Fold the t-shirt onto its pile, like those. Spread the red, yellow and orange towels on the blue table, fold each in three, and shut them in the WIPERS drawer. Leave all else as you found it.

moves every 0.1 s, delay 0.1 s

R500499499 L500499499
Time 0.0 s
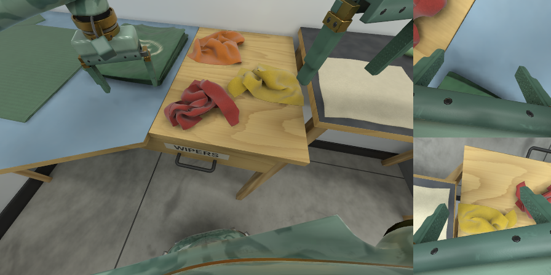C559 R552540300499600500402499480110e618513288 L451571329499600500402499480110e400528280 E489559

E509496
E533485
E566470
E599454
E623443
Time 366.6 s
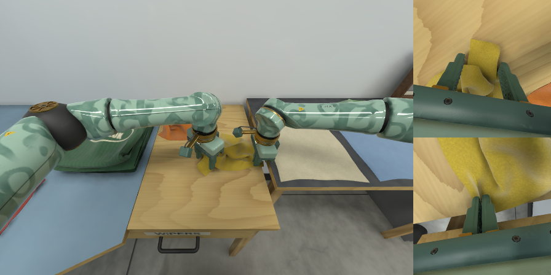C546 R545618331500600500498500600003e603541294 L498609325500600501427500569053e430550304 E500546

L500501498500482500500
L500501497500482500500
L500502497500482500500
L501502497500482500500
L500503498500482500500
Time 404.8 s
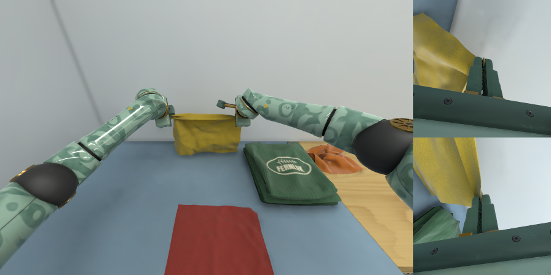C531 R533570404500556583500417556003e577537302 L458570403499556583480419555004e423560300 E500531

R501514470492500500500 L499514471492498497500
R501515470492500501500 L500514470492498497500
R500516472492500501500 L500515472492497497500
R500517473492500500500 L500517473492497497500
R500518474492500499500 L500518474492497497500
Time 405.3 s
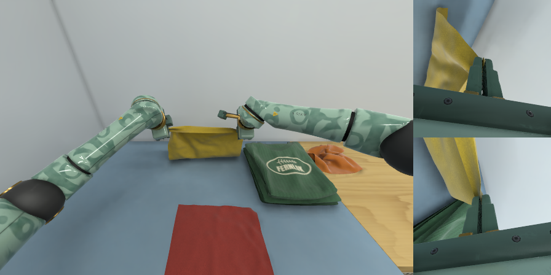C531 R533578389499567574500426567003e586536299 L458578388499567574473429565004e416567296 E500531

R500519474492500500500 L499519475492496497500
R500520474491500500500 L500520475492496497500e492507495
R500520475491500500500 L500520475491496497500
R500520476492500500500 L500520476491496497500
R500521476492500500500 L500520476492496497500
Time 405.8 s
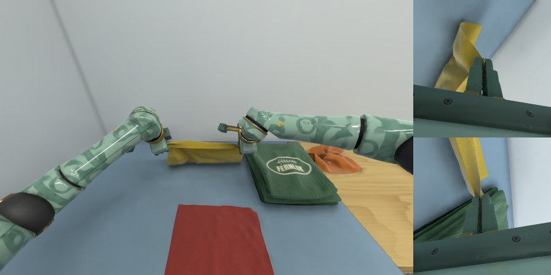C531 R533589376499577564499436577003e590537297 L458589375499577563465440572004e412572293 E500531

R501521475492501500500 L500521475492496497500
R500520475492500500500 L500520475491496497500
R500519474491500500500 L500520474491495497500
R500520472490500500500 L500519472491494497500
R500520469490500500500 L500520470490494497500
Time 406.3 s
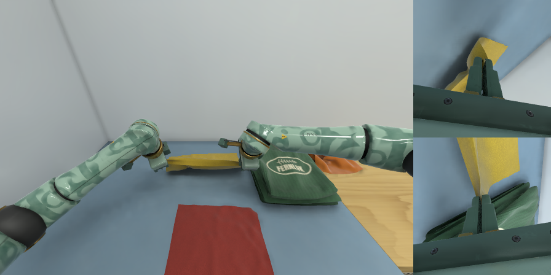C531 R533600362499586551500449586003e594539296 L458600361499586551455454577004e408577289 E500531

R500519469490500500500 L500519469490494497500
R500519472490500500500 L500519471489494497500
R500519477490500500500 L500520476489494497500
R500520485490500500500 L500520485489493497500
R500520493489500500500 L500520493489492497500
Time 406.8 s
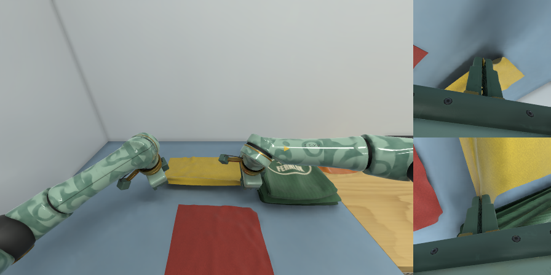C531 R533611348499594535499465594003e596542296 L458611347499594534444471578004e405580285 E500531

R500519498488500500500 L501520497489492498500
R500517499489500500500 L501518499489493498500
R500514501492500500500 L500514501491494499500
R500511502494500500500 L500511502493496499500
R500505502496500500500
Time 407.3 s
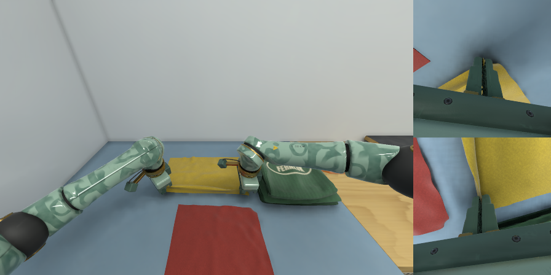C531 R533621348499599517499483599003e591547298 L458620347499599516433488573004e409581287 E500531

hold
hold
L500500500
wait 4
L500500501
hold
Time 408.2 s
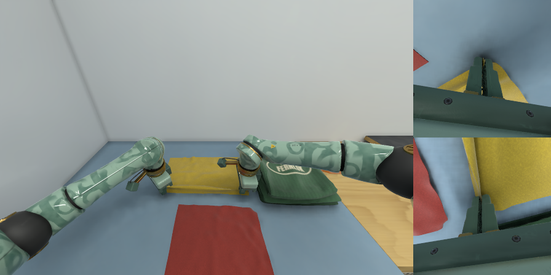C531 R533621348499599514499486599003e590548299 L458621347500599514433489573004e410581288 E500531

hold
L500500500
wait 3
E500508
E500528
E500550
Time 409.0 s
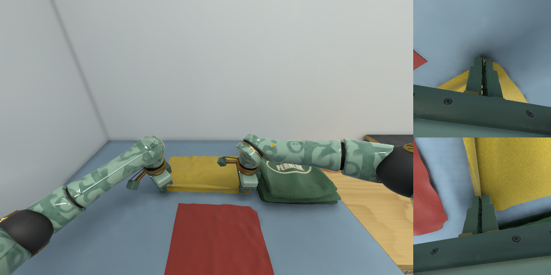C532 R533620348499599514499486599003e590548299 L458621348500599514433489573004e410581288 E500532

E500558
E500545
hold
hold
hold
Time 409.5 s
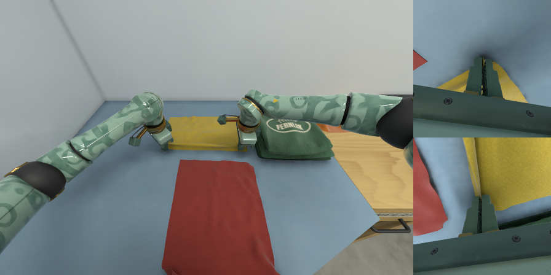C545 R533616350499599514499486599003e590543300 L458616349500599514433489573004e410576290 E500545

hold
hold
hold
R500500500
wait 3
R500499500
hold
hold
R500500499
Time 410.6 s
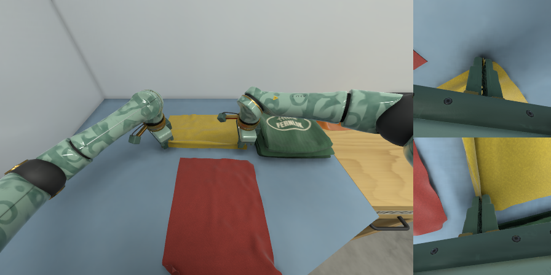C546 R533615350499599514499486599003e590543300 L458616350500599514433489573004e410576290 E500546

hold
R500500499500500500533 L500500499500500500536
hold
hold
L500499500
hold
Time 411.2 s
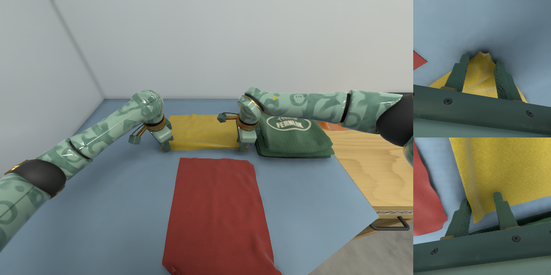C546 R533616350499599514499486599036e590543300 L458616349500599514433489573040e410576290 E500546

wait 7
R501500500
hold
hold
hold
R501495498 L500494497499501500500
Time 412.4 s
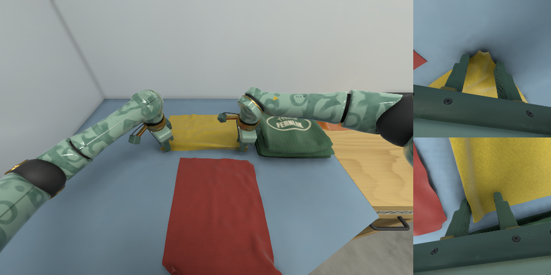C546 R533616350499599514499486599036e590543300 L458616350500599514433489573040e410576290 E500546

R501490496499500499500 L500488496498502500500
R501487496498500499500 L499485496498502500500
R500487496498500500500 L499485497498502501500
R500487496498501500500 L500485497498502501500
R501486496498500500500 L500485497498502500500
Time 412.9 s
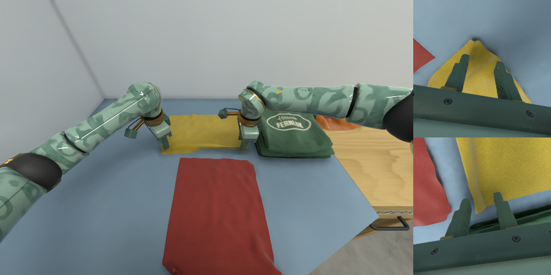C546 R534610348500599512500488599036e590540300 L458610348499599511435491576040e410572291 E500546

R500486496498500500500 L499485497498503500500
R500487497 L499487496
R500492498499500500500 L500491497499501500500
hold
hold
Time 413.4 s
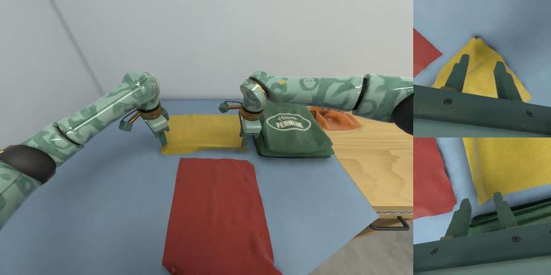C546 R534605347500600509500491600036e591536300 L458604347500600509438493578040e408567293 E500546

hold
hold
R500497503501500500464 L501498503502502500460
R499496506503500500500 L502497507503505501500
R498495510505500500500 L502497511504507502500
R497495514506500500500 L502496514506509502500
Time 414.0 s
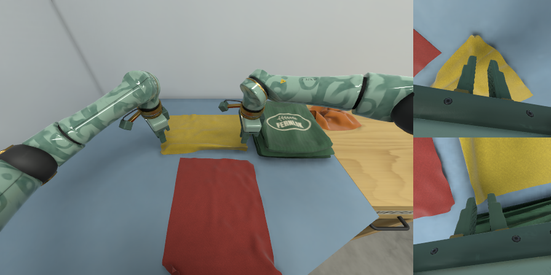C546 R534604349500599511500489599003e591536300 L459604348500599510441491580004e409567293 E500546

R497495518508500500500 L503496517508511502500
R496495520509500500500 L503497519509512503500
R497496520508500500500 L503498520509512503500e511509501
R497497521508500500500 L503498521509512503500
R497498522509500500500 L503499522509512503500
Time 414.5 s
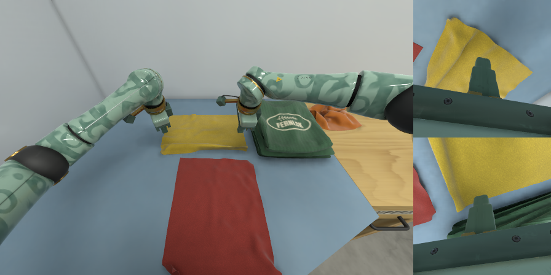C546 R532602358500597524500476597000e588536301 L460602358498597524459478588000e414570294 E500546

R498499523509500500500 L502499523509512503500
R498500523509499500500 L502500523510512504500
R498502523510499500500 L502503524510511504500
R498508524511500500500 L502509525511510504500
R499515525512500500500 L502515525512510505500
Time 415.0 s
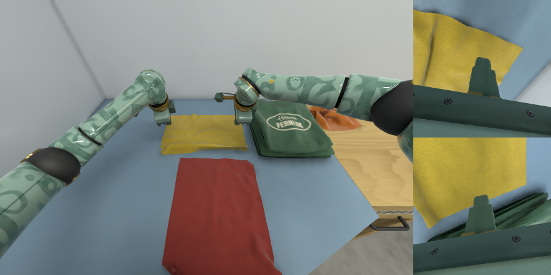C546 R531602371500592539499461592000e584538302 L461602371499592539481461590000e418572295 E500546

R499519524511500500500 L502520523511509505500
R499520521510500500500 L501521521510507504500
R499517517508500500500 L500517517508506503500
R499513512506499500500 L500512512506504502500
R500506506 L500506506504502501500
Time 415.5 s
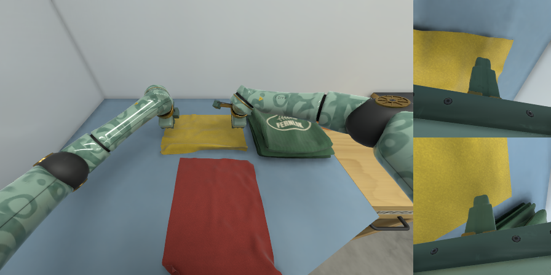C546 R530612383500584555500445584000e579547303 L462612383499584555497445584000e421575294 E500546

L501502501
R500499499
hold
hold
R500500500 L500500500
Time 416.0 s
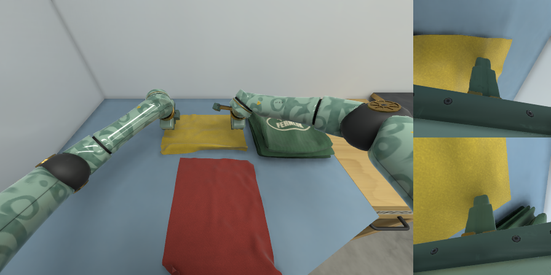C546 R530614385500582557499443582000e579549303 L462614385500582557499443582000e422576294 E500546

R500500500 L500501500
R500500500 L500501500
R500500500 L500501500
R500501500 L500501501
hold
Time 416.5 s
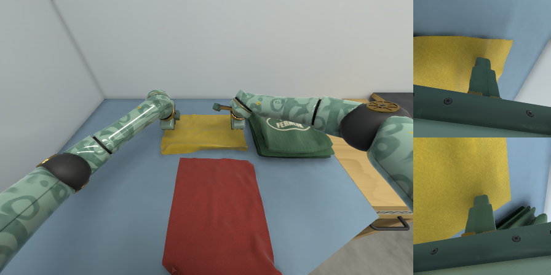C546 R530614385500582557499443582000e578549303 L462614385499582557499443582000e422576294 E500546

R500500500 L500500500
L500501500
L500501501
R500500500 L500501501
L500501500
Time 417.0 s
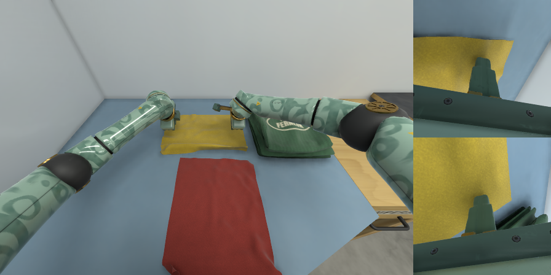C546 R530614385500582557499443582000e578549303 L462615386500582557499443582000e423576294 E500546

R500500500 L500501500
hold
hold
hold
R500499501 L500499501
R500500503 L499500503
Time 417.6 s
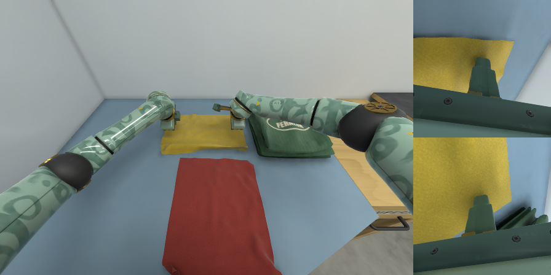C546 R530615386500582557499443582000e578550303 L462616386500582557499443582000e423576294 E500546

R500500506 L499501506
R500498508 L499501509
R500497509 L500501511
R500497510 L500501513
R501497512 L499501513
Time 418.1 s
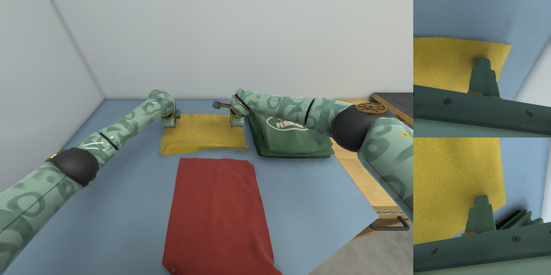C546 R530614390500582557499443582000e575550304 L462616391500582557499443582000e426574296 E500546

R501497512 L498501512
R501497511 L498499510
R500496510 L498498509
R500497509 L499497507
R500497506 L500497505
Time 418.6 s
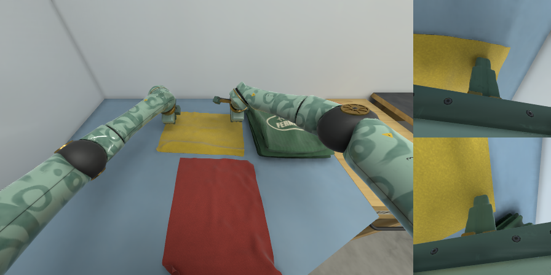C546 R530613396500582557499443582000e569551304 L461616397500582557499443582000e432570299 E500546

R500498503 L499498503
L500499502
hold
hold
hold
R500493497499501500532 L500493496498501500532
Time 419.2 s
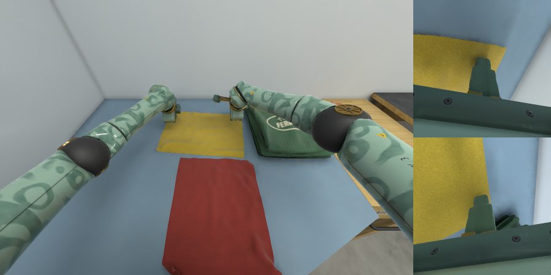C546 R530613397500582557499443582000e566552304 L461616399500582558499442582000e434569300 E500546

R500485494498501500500 L501485493497501500500
R500477490496500500500 L502476489496500500500
R499474486494500500500 L503472486494500500500
R498472482491500500500 L505471482491500500500
R497473479488501500500 L506472477488500500500
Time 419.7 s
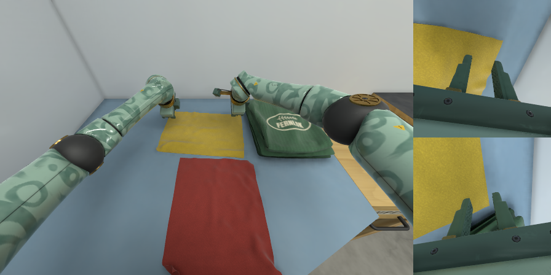C546 R530604394500585553500447585032e569545305 L462607394500585552500448585032e431567300 E500546

R497475476487501500500 L508472474486500500500
R496476473486500500500 L510473472485500500500
R496477472485500500500 L512475470485500500500
R495479470485500500500 L513476468485500500500
R494482467485500500500 L515479465485500500500e506486504
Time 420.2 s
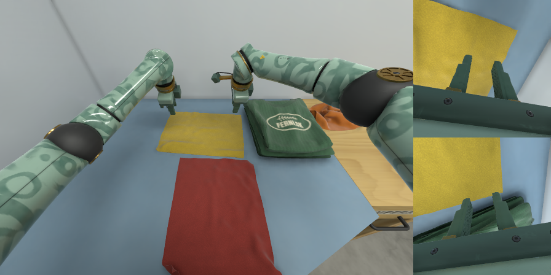C546 R528591381500595531500469595032e570534305 L466593381500595531500469595032e433560302 E500546

R494484466485501500500 L516481463485500500500
R494487467486501500500 L515484464486500500500
R494491469488500500500 L515487467487500500500
R496494474490500500500 L513491472490500500500e498486502
R497496481493500500500 L509494480493500500500e495485502
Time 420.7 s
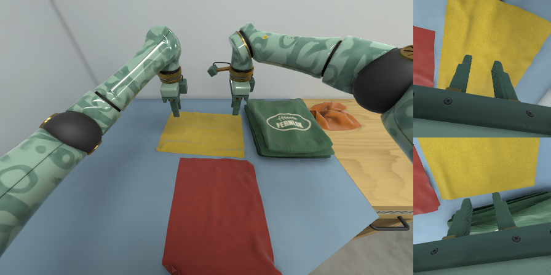C546 R525584364500600507500493600032e571527304 L474584362500600507500493600032e435554304 E500546

R497498489496500500500 L504497488495499500500
hold
hold
hold
hold
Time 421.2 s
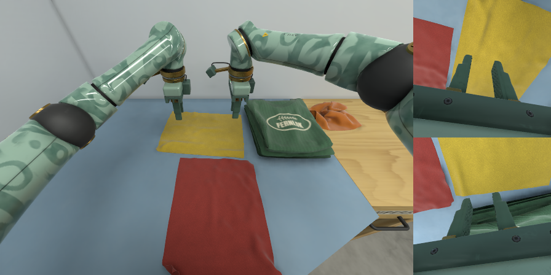C546 R524583359501600501500499600032e571526303 L476583357500600500499500600032e433550304 E500546

hold
B500498500
B501497500
B501496500
B501494500
B501493500
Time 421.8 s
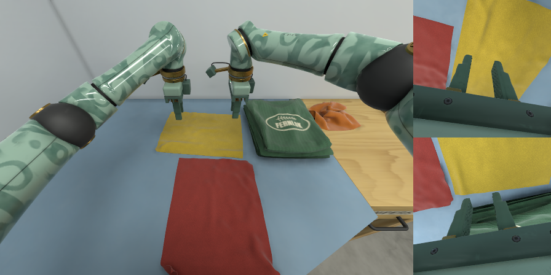C546 R524583359500600501500499600032e571526303 L476583357500600500499500600032e433550304 E500546

B501492500
B501492500
B502491500
B502490500
B501490500
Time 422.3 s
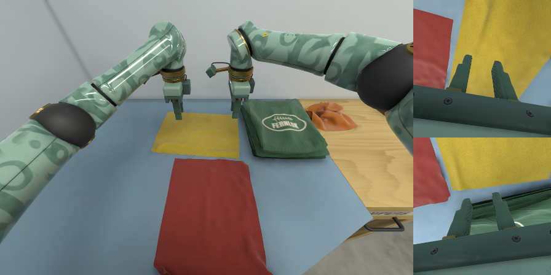C546 R524583359501600501500499600032e571526304 L476583357500600500499500600032e433550304 E500546

B501490500
L500499499 B502490500
B502490500
B502490500
B502490500
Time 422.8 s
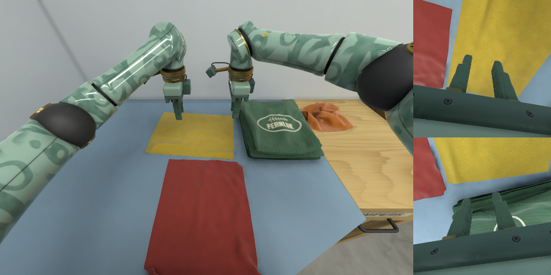C546 R524583359500600501500499600032e571526303 L477583357500600500499500600032e433550304 E500546

B501491500
B501492500
B501492500
B501493500
B501495500
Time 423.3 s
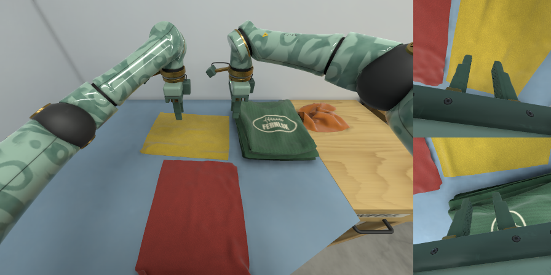C546 R524583359500600501500499600032e571526303 L477583357500600500499500600032e433550304 E500546

B501496500
B501497500
hold
hold
B500499500
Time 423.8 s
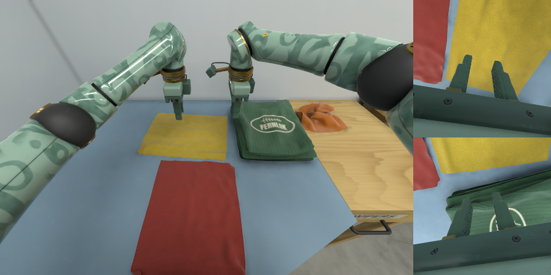C546 R524583359500600501500499600032e571526303 L476583357500600500499500600032e433550304 E500546

hold
hold
B500499500
B500498500
B500498500
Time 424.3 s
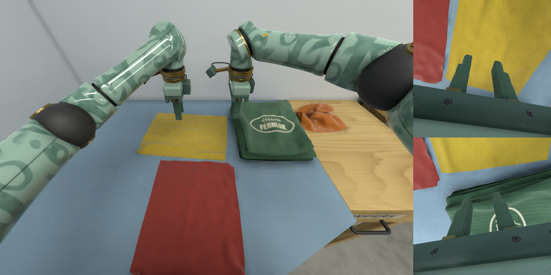C546 R524583359501600501500499600032e571526303 L477583357500600500499500600032e433550304 E500546

B500497500
B501497500
B501497500
B500497500
B500496500
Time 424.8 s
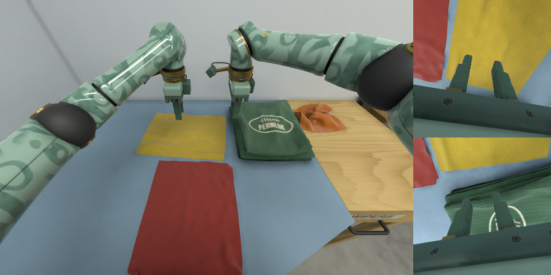C546 R524583359500600501500499600032e571526303 L477583357500600500499500600032e433550304 E500546

B501496500
B501496500
R500500500 B501496500
B501495500
B501495500
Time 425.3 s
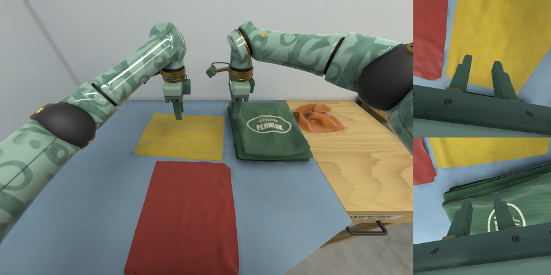C546 R524583359500600501500499600032e571526303 L477583357500600500499500600032e433550304 E500546

B501495500
B501495500
B500495500
B500495500
B501495500
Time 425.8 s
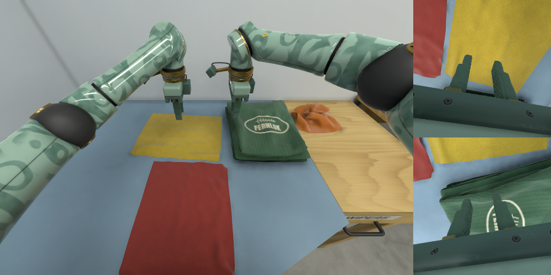C546 R524583359500600500500500600032e571526303 L477583357500600500499500600032e433550304 E500546

B501494500
B501494500
B501495500
B501495500
B501495500
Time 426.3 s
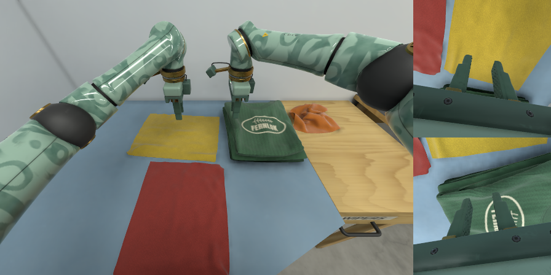C546 R524583359500600501500499600032e571526303 L476583357500600500499500600032e433550304 E500546

B501495500
B501495500
B501495500
B501495500
B501495500
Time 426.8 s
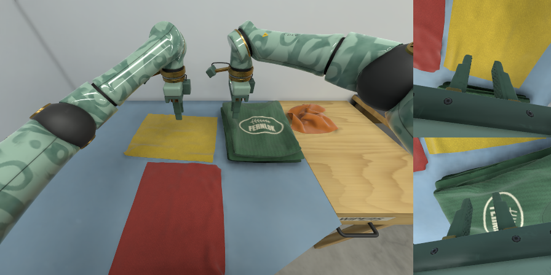C546 R524583359500600501500499600032e571526303 L477583357500600500499500600032e433550304 E500546

B500495500
B500496500
B501496500
B501496500
B501496500
